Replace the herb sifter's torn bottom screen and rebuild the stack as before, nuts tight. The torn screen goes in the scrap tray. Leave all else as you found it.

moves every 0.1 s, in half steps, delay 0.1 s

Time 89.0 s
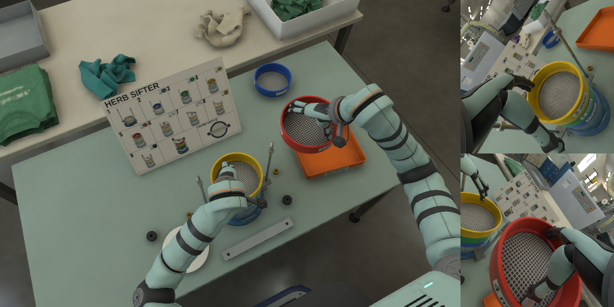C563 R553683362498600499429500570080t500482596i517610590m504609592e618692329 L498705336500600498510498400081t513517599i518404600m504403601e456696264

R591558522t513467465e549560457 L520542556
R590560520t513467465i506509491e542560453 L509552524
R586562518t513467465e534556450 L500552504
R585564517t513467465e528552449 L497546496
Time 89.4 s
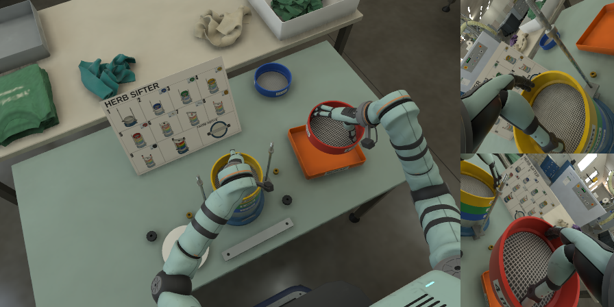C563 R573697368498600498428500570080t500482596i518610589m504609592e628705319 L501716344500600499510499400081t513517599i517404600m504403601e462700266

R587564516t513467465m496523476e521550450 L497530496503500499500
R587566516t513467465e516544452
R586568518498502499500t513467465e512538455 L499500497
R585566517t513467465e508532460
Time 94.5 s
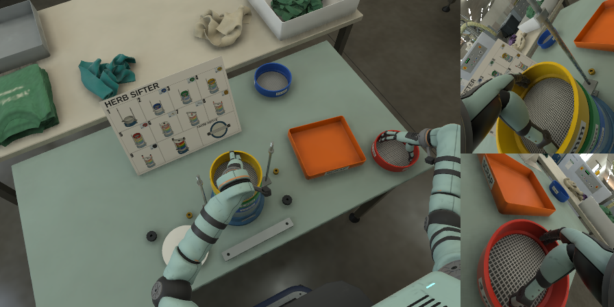C563 R641756385497600496429501570080t513482599i518597600m504598601e637716304 L500718344500600499509499400081t506520596i517392591m504394594e461701264

R499454497 L499450497t510531465
R499476497 L500454496t510531465i504490491m497474475
L500468496
L499484497t511532465i505491492
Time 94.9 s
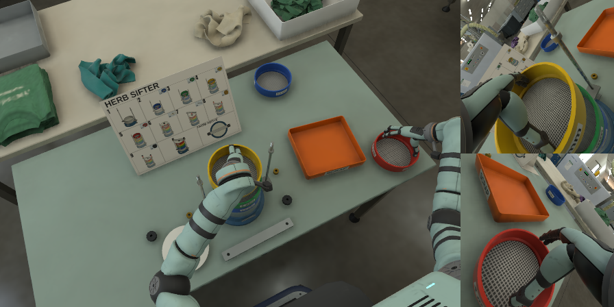C563 R641749385497600496429501570080t513482599i518597600m504598601e639715304 L500709343500600500509500400081t501519596i516390590m503392593e461697267

Lt513532466
Li506491492m497475475
R500496496 Lt513532465
L491490505t513533465
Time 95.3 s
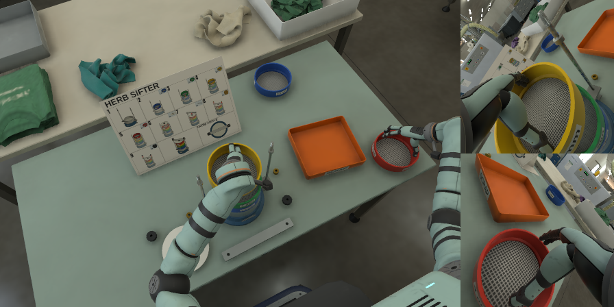C563 R641749385497600496429501570080t513482599i518597600m504598601e639715304 L500708343500600500509500400081t500518596i516390589m503391592e461696267

L476482518t513533465i507491493m497475475
L458474533501500498500t513533465
L440466549t513533465m497474475
L425464551501500498500t513533465i507491493
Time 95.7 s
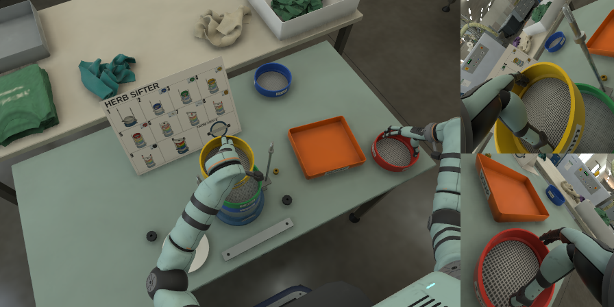C563 R641749385497600496429501570080t513482599i518597600m504598601e639715304 L494704350501600499509499400081t500518596i517390589m504391592e460693269

L414468542t513533465
L406480522504500497500t513533465i508491493
L402494498
L399504480503498499500t513534465i508492493
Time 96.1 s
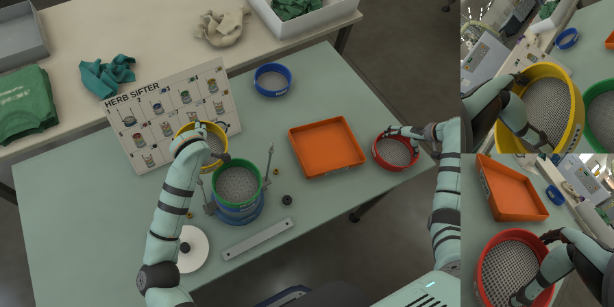C563 R641749385497600496429501570080t513482599i518597600m504598601e639715304 L475700358503600500508499400081t501517596i517389589m504390592e456686270

L406514465501498498500t513534465
L412524457501500498500m496476476
L417536455501500498500t513534465i508492494m495477476
L427550457
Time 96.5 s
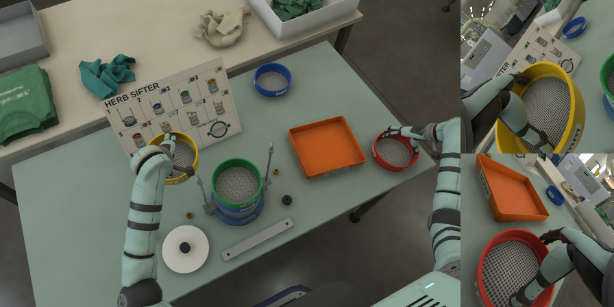C563 R641749385497600496429501570080t513482599i518597600m504598601e639715304 L454705350504600500508500400081t501517596i518389589m504390592e447688261

L438566462501498498500t513534465
L451578468
L461586475501500498500m495477476
L470592479499500497500t512534464i507492492
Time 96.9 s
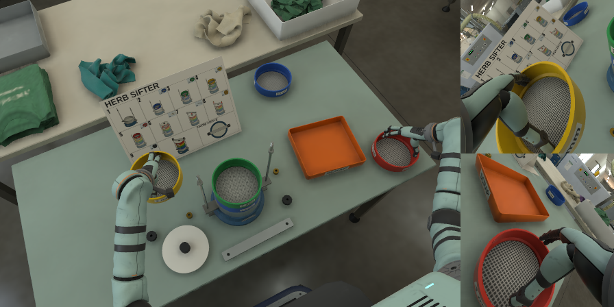C563 R641749385497600496429501570080t513482599i518597600m504598601e639715304 L442721343506600501509500400081t502517597i518390591m504390592e443696250

L479594484t512533465m494477476
L484594488501500498500
L489596490t513533465i507492492
L494590493
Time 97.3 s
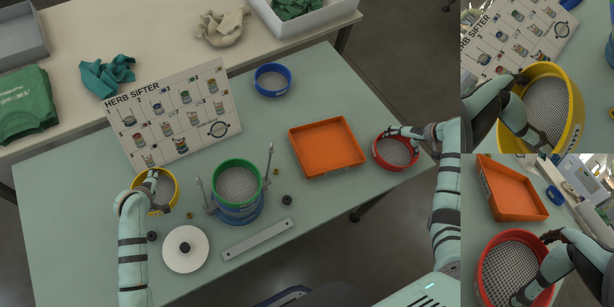C563 R641749385497600496429501570080t513482599i518597600m504598601e639715304 L437746340508600500509500400081t501517596i518390590m504390592e446706245

L497580496501498498500
L499562497t513533465
L502540496t513533465
L502520496t513533465
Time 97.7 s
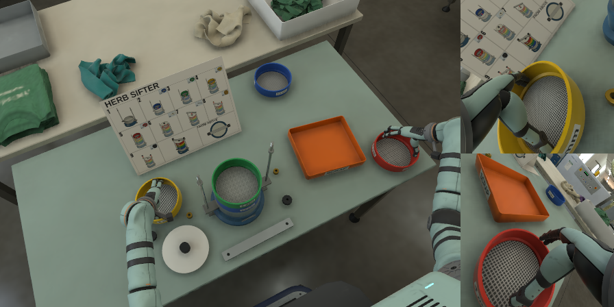C563 R641749385497600496429501570080t513482599i518597600m504598601e639715304 L436760340509600500510500400081t500518596i518390589m503390592e450709245

Lt513533465
Lt513533465i505491493
Lt513533465
Lt513533465m497477476
L498500499t512516493i501502503m500497499
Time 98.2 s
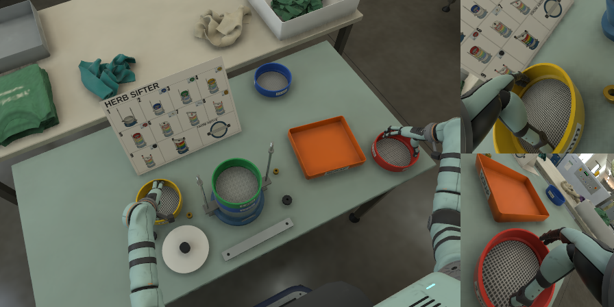C563 R641749385497600496429501570080t513482599i518597600m504598601e639715304 L436761340509600500510499400081t500518596i519390590m502390592e450709246

L497500501t512504501i500510508m501508507
L496500500t510501503i499511509m501510508
L495504502t506496503i499506503m501501500
L494500504t503479507i499515505m500508501
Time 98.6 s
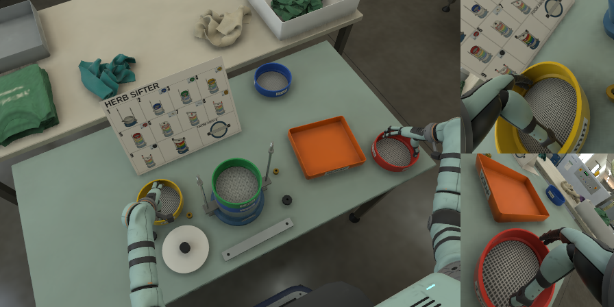C563 R641749385497600496429501570080t513482599i518597600m504598601e639715304 L435762341509600501510500400081t511520599i518399597m503398599e451709247

L495494502t501502498i500504502m500504502
L496494500t500503498m500504504
Lt501509496
hold
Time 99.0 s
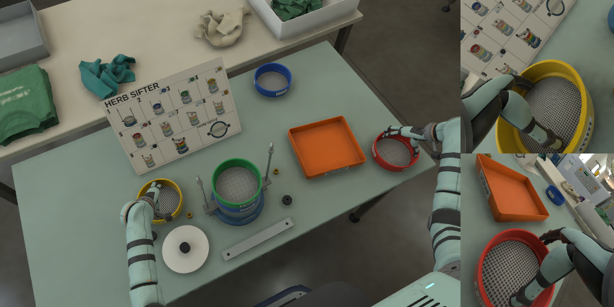C563 R641749385497600496429501570080t513482599i518597600m504598601e639715304 L434762341509600501510500400081t513517600i518404600m503403601e451708248

Lt500501499
hold
L501486498t499499500i500499499
L502466496t500491504i500504502m500503501
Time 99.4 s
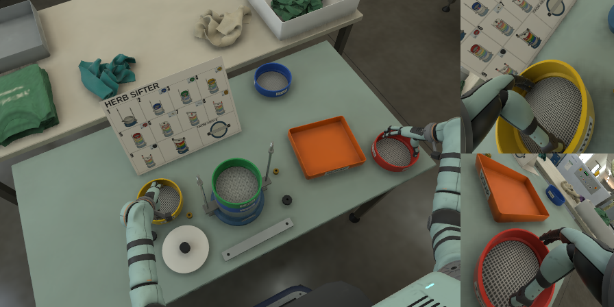C563 R641749385497600496429501570080t513482599i518597600m504598601e639715304 L434761342509600501510500400081t513517599i518404600m503403601e451708248

L502448496t500499501i500499500m500501500
L502438496t500490504i499506503m500504501
L511426494t500505499i500499500m500499500
L529412489499502502500t500504498i500499500
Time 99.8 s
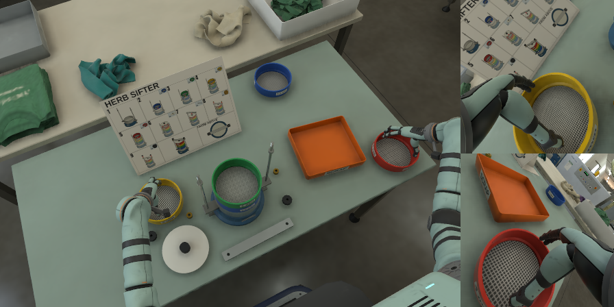C563 R641749385497600496429501570080t513482599i518597600m504598601e639715304 L435750341509600501510500400081t513512602i518406601m503406602e448707246

L542404486
L547402484499500502500t500503498
L547402484
L550402483499500502500
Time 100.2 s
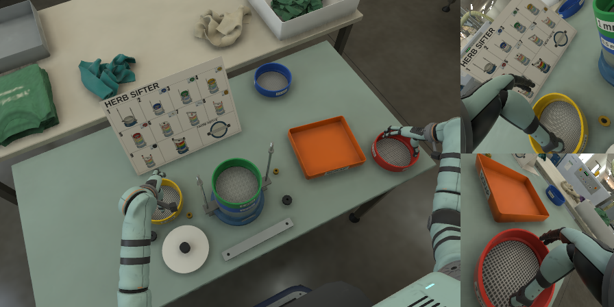C563 R641749385497600496429501570080t513482599i518597600m504598601e639715304 L444729339506600501510500400081t513517599i518404600m503404602e444704244

L551404484e492474518
L555406486
L562410489499500502500
L570416493
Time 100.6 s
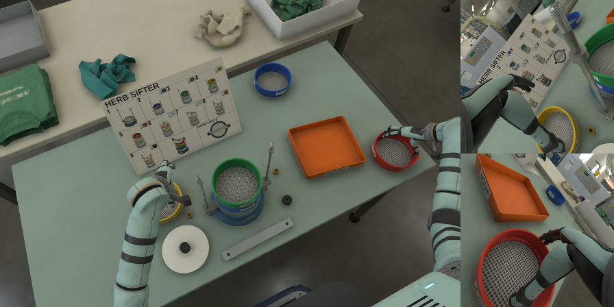C563 R641749385497600496429501570080t513482599i518597600m504598601e639715304 L456709336505600501510500400081t513517599i518404600m503404602e441698246

L582430499
L592450505499502502500
L598476512
L601502520499500502500e548500553
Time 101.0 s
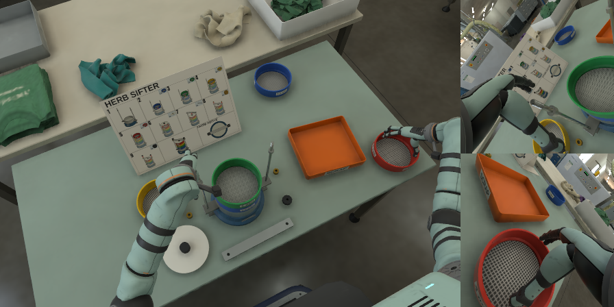C563 R641749385497600496429501570080t513482599i518597600m504598601e639715304 L475696337502600501509500400081t513517599i518404600m503404602e443689255

L595528522e556516546
L586550520e556528532
L568568516499500502500
L548584511501500503500
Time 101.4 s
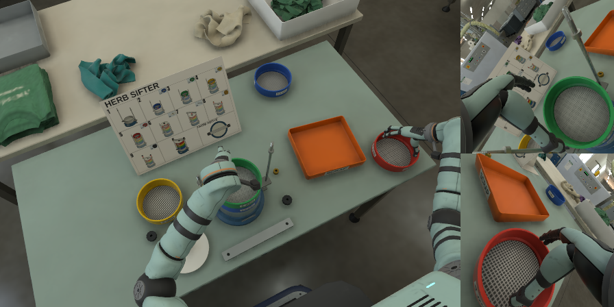C563 R642749385497600496429501570080t513482599i518597600m504598601e639715304 L495705342501600499510499400081t513517599i518404600m503404602e454692265

L527586504
L510574498502502501500
L501560498
L499550497
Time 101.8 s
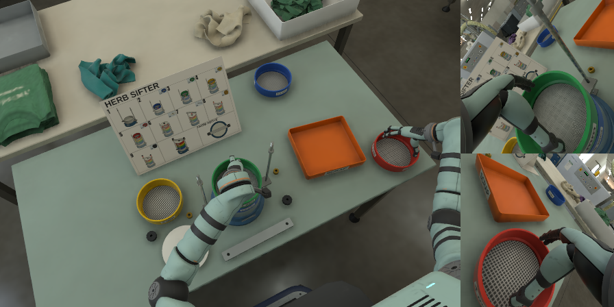C563 R641749385497600496429501570080t513482599i518597600m504598601e639715304 L501723343500600500509500400081t513517599i518404600m503404602e460701264

L500534496
L499512497
hold
hold
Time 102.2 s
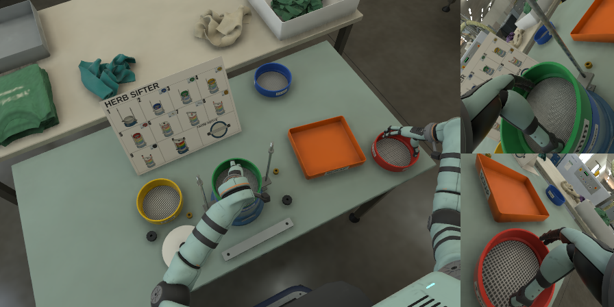C563 R641749385497600496429501570080t513482599i518597600m504598601e639715304 L501729344500600500509500400081t513517599i518404600m503404602e460704261

Lt500503499i500497498m500497498
Lt498508496i500492494m500491494
L499498497500502500500t498513491i500486490m500486490
Lt500510492
Lt501509492i500493494m500490492
Lt501511489i500496496m500489492
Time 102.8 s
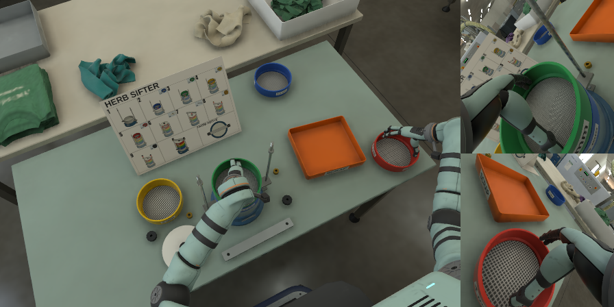C563 R641749385497600496429501570080t513482599i518597600m504598601e639715304 L501729344500600500508500400081t511522597i518394593m504398596e460704261

Lt502513487i500496496m500488491
L499494497t502515486i500495496m500486491
L499486497500498500500t502517485m499485491
L499476497t502518484i500495496m499484490
